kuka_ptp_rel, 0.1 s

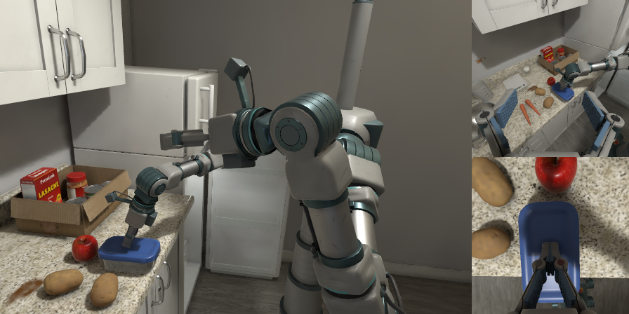R joints 69 -17 -72 43 41 -79 -120, 594 146 990, 36 0 -93, -3 -100 -1, 0. L joints 15 60 47 118 -72 88 -20, 366 410 1394, 72 -61 -32, -68 -72 -15, 96. Torso joints 489. Base. Camera 285 880 1532, 1 -95 -32, -100 -3 6

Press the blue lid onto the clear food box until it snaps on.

R: PTP_REL {A1 -0.21, A2 0.72, A3 -0.08, A4 1.79, A5 -0.21, A6 -0.68, A7 0.73}
R: GRIP(0.1)
L: PTP_REL {A1 -0.05, A2 -0.12, A3 0.60, A4 0.47, A5 0.16, A6 0.30, A7 0.38}
SET_base({forward -0.5, left -0.1, turn_left 0.02})
